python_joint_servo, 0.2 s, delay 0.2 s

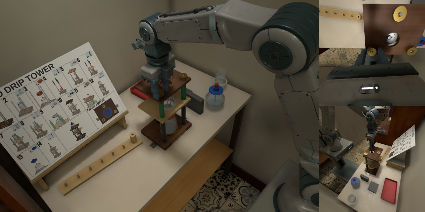R joints -24 22 -23 91 9 69 172, 563 63 288, -1 1 -100, 13 -99 -1, 37. Torso joints 434. Camera 88 473 844, 54 -46 -70, -69 -72 -7
arm.servo_j([-0.424, 0.381, -0.401, 1.595, 0.162, 1.203, 2.997])
arm.gripper.move(0.037)
torso.move(0.434)

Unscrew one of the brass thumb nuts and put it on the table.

arm.servo_j([-0.714, 0.475, -0.833, 1.591, 0.379, 1.251, 3.011])
